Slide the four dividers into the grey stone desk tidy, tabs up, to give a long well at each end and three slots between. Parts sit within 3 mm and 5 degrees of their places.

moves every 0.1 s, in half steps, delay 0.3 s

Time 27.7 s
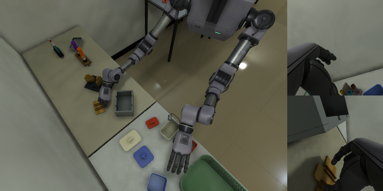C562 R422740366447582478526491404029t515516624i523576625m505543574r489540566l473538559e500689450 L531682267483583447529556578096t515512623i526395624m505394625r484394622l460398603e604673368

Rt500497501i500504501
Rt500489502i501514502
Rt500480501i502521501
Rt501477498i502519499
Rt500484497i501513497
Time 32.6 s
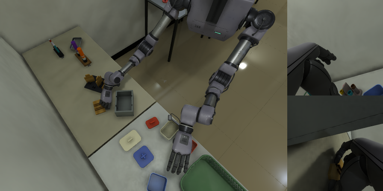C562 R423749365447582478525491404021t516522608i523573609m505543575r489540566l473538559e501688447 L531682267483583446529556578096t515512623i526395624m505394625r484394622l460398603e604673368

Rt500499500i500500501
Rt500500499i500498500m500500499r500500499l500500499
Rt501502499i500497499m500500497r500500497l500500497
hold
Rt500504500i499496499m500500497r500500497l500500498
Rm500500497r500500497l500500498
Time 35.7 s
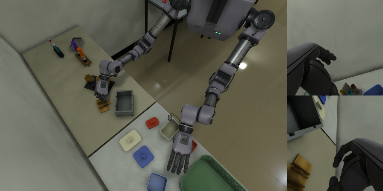C562 R423719366447582478525491404010t516528608i522563609m505543572r489540564l473538557e498689454 L531682267483583446529556578096t515512623i526395624m505394625r484394622l460398603e604673368

Rt500503500i500495500
Rt500504500i500495500
Rt500504500i500496500
Rt500504500
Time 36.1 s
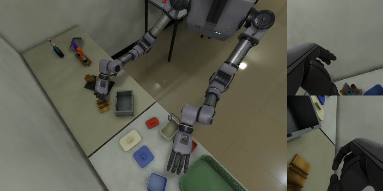C562 R423717366447582478525491404001t516533609i522555610m505543574r489540566l473538559e498689454 L531682267483583446529556578096t515512623i526395624m505394625r484394622l460398603e604673368

R501500502t500504500 B500499501
R503500503t500505499i500499499 B500497502
R504500505500502500500t500502499 B500496503
R504500507t500502498i500497498m500500499r500500499l500500499 B501495504
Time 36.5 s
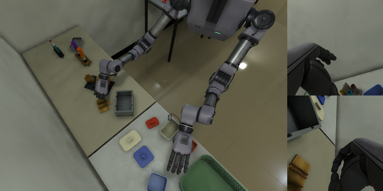C562 R423718366447582478525491404000t516537609i521550610m505543574r489540566l473538559e498689454 L531682267483583446529556578096t515512623i526395624m505394625r484394622l460398603e604673368

R506500506500502500500m500500497r500500497l500500498 B501494505
R506500506500502500500l500500497 B501492505
R507500508500502500500m500500497r500500497 B501491506
R508500512500504500500m500500497r500501498l500501498 B501490507
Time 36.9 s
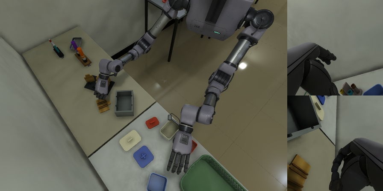C562 R423717366447582478525491404000t516540608i521550610m505543574r489540566l473538559e497689455 L531682267484583446529556578096t515512623i526395624m505394625r484394622l460398603e604673369

R510500512r500501498 B501489508
R512500513500504500500m500501498 B501488509
R510500514r500500499 B501487510
R513500515500504500500 B501486510
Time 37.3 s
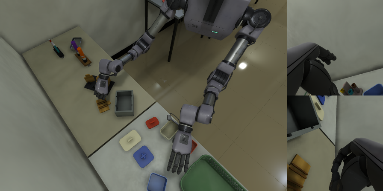C562 R423717366447582478525491404000t515539608i521550609m505543570r489541562l473538556e495691457 L531682267485583446527556578096t515512623i526395624m505394625r484394622l460398603e602673370

R513500515500504500500 B501485511
R514500517500504500500 B502484511
R513500515500504500500 B502484512
R513500515500506500500 B502484512
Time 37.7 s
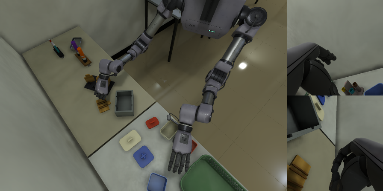C562 R423717366447582478525491404000t515539608i521550609m505544568r488541561l473539555e491693459 L532682267486583446525556579096t515512623i526395624m505394625r484394622l460398603e600673372

R517500516500506500500 B502483513
R516500518500504500500 B502483512
R516500518500504500500 B501482513
R514500519500506500500 B501482513
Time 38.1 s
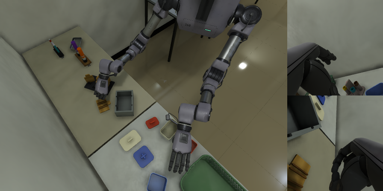C562 R423717365447582478525491404000t515539608i521550609m505544568r488541561l473539555e487695462 L532682267488583445522556580096t515512623i526395624m505394625r484394622l460398603e596673374

R518500517500506500500 B502482513
R518502517500506500500 B502482513
R515500514500504500500 B502483512
R515502516502504499500 B502483512
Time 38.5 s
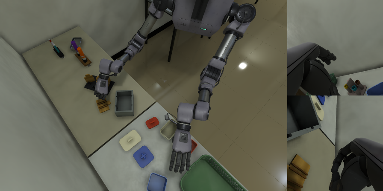C562 R423717366447582478525491404000t515539608i521550609m505544568r488541561l473539555e482698465 L533682268490583445519556581096t515512623i526395624m505394625r484394622l460398603e593673377

R516500518500504500500 B502484512
R515500516500506500500 B501484512
R515500514 B501484512
R515502514500504500500 B501484511
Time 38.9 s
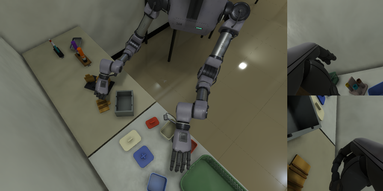C562 R423717366447582478525491404000t515539608i521550609m505544568r488541561l473539555e477700467 L533682268492583445516556581096t515512623i526395624m505394625r484394622l460398603e589673379

R510498514500504500500 B502486510
R512500513500504500500 B502487510
R512500513500504500500 B501488510
R510502512500504500500 B501488509
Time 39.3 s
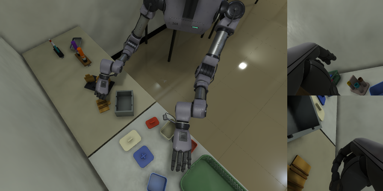C562 R423718366447582478526491404000t515539608i521550609m505544568r488541561l473539555e473701469 L533682268494583444514556582096t515512623i526395624m505394625r484394622l460398603e586673382

R510500512 B501489507
R507500510500502500500 B501490506
R509500508500502500500 B501492506
R508500506 B501493506
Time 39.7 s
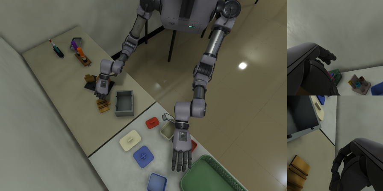C562 R423717365447582478525491404000t515539608i521550609m505544568r488541561l473539555e470702470 L534682268496583444511556582096t515512623i526395624m505394625r484394622l460398603e583673383

R506500505500502500500 B500495504
R503500503 B500496503
B500497502
R503500501
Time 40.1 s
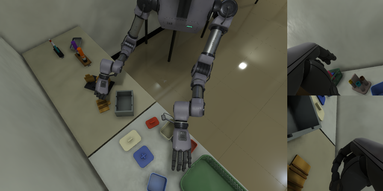C562 R423717365447582478526491404000t515539608i521550609m505544568r488541561l473539555e468703470 L534682269497583444510556582096t515512623i526395624m505394625r484394622l460398603e581673384

hold
R501500502
hold
hold
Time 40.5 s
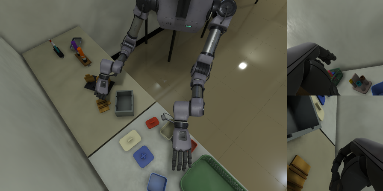C562 R423717365447582478526491404000t515539608i521550609m505544568r488541561l473539555e467703470 L534682269497583444509556582096t515512623i526395624m505394625r484394622l460398603e580673385

hold
R508516506503498495500t500501500i500499499
R516534512505496488500t500494501i501508500m500499502r500499502l500500501
R519550515506494486500t500485501i501516501m500499505r500499504l500499503
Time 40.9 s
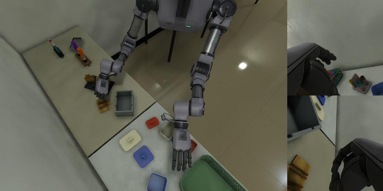C562 R423717366447582478526491404000t515539608i521550609m505544568r488541561l473539555e467703471 L534682269497583444509556582096t515512623i526395624m505394625r484394622l460398603e580673385

R517556514506494486500t500479501i502523501m500500506r500499505l500499504
R514556510505496488500i502519500
R511550507503498491500t500490500
R508548504t500496499
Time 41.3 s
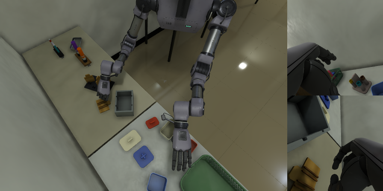C562 R426725368454586479528492404008t515529609i522562610m505543572r489540564l473538557e467704473 L534682269497583444509556582096t515512623i526395624m505394625r484394622l460398603e580673385

R503546501
R500544500
R500536500
R500520500
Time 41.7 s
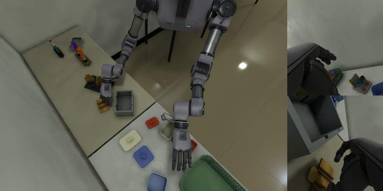C562 R428735369459589480529493405029t515516609i524577610m505544574r489540566l473538559e469704475 L534682269497583444509556582096t515512623i526395624m505394625r484394622l460398603e580673385

hold
hold
hold
R500514500
